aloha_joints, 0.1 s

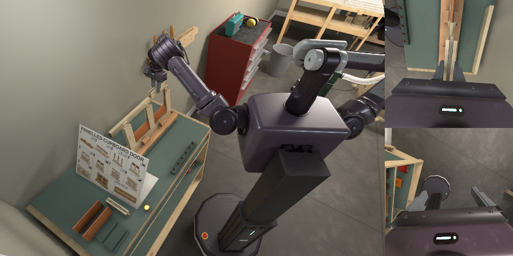R joints -32 132 34 118 -67 27 147, 430 -276 330, 0 0 -100, 0 -100 0, 110. L joints -41 138 9 74 -67 42 73, 482 527 323, -12 7 -99, 50 87 0, 21. Torso joints 858. Base. Camera -410 361 1050, 64 -4 -76, 0 -100 5
[-0.716, 2.405, 0.153, 1.294, -1.169, 0.732, 1.270, 0.19, -0.559, 2.306, 0.586, 2.053, -1.166, 0.477, 2.565, 1.00, 0.858, 0.000, 0.000, 0.000]

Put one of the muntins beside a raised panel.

[-0.738, 2.379, 0.162, 1.313, -1.141, 0.696, 1.293, 0.00, -0.559, 2.306, 0.586, 2.054, -1.167, 0.476, 2.565, 1.00, 0.858, 0.000, 0.000, 0.000]
